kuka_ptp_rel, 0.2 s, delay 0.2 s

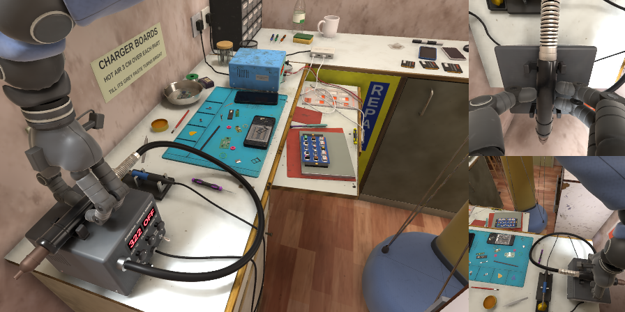R joints 90 1 -134 25 -59 40 -13, 1108 -147 994, 8 9 -99, -77 64 0, 29, tips 0 -28 159, 15 23 159, -15 24 160. Torso joints 852. Base. Camera 943 228 1382, -21 -72 -66, -95 31 -4

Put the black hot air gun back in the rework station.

PTP_REL {A1 0.02, A2 0.03, A3 0.07, A4 0.06, A5 -0.03, A6 -0.07, A7 -0.01}
GRIP(43.4)
SET_thumb({thumb_x 0.0, thumb_y -0.2, thumb_z -0.1})
SET_index({index_x 0.0, index_y 2.3, index_z 1.1})
SET_middle({middle_x 0.0, middle_y 2.8, middle_z 0.1})
